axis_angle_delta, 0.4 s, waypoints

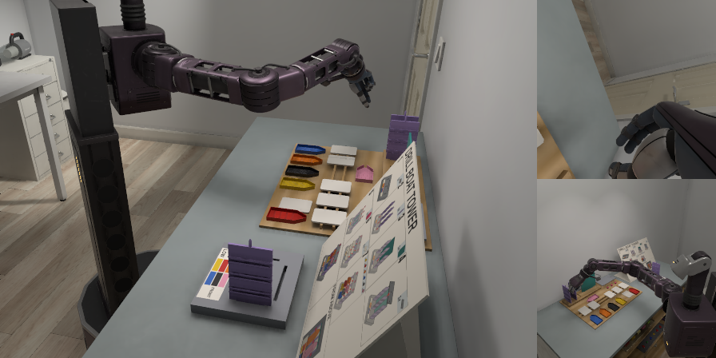R 600 -361 990, 41 -28 -87, 58 81 1, 18, tips 12 24 104, 20 55 105, 5 55 105, -9 34 56, -18 33 50. Base. Camera -251 -1363 1419, 42 78 -47, 88 -47 1

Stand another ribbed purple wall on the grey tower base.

position: 3.7 -9.7 -0.5; rotation: -0.06 0.08 -0.99 5.2; gripper: 1.8; thumb: 0.0 0.0 0.0; index: 0.0 0.0 0.0; middle: 0.0 0.0 0.0; ring: 0.0 -0.1 0.0; little: 0.1 0.0 -0.1
base: 0.0 0.0 0.0
